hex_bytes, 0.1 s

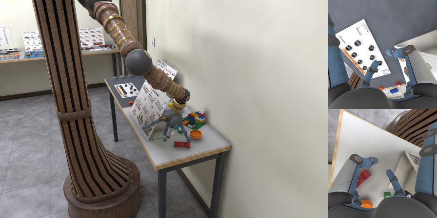R 9 797 1212, -34 94 1, 2 0 100, 40, tips 0 -30 179, 140 0 163, 0 30 179, -147 1 157. L -250 745 2166, 0 100 0, 71 0 71, 40, tips 0 30 179, 146 0 157, 0 -30 178, -146 0 157. Base. Camera 864, 0 45 89, 100 0 0

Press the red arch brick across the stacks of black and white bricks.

81282F7C6800800800CBE800800800800800800800800800800800800800800800800800800CAB800800800800800800800800800800800800800800800
